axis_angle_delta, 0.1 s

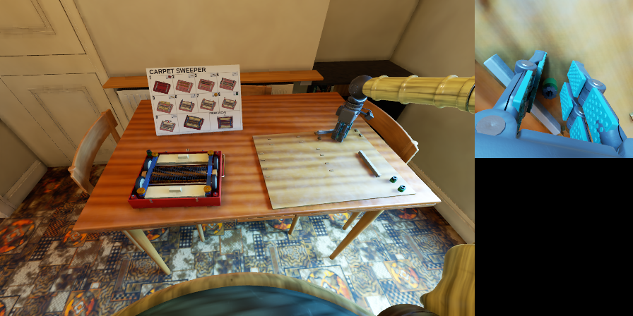R 788 -591 803, 1 1 -100, -62 78 0, 30. Base. Head -8 44. Camera 131 -13 1374, 71 -10 -70, -15 -99 0

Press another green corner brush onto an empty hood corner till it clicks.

position: 0.0 -0.1 0.0; rotation: 0.57 0.82 -0.04 0.1; gripper: 0.0
base: 0.0 0.0 0.0
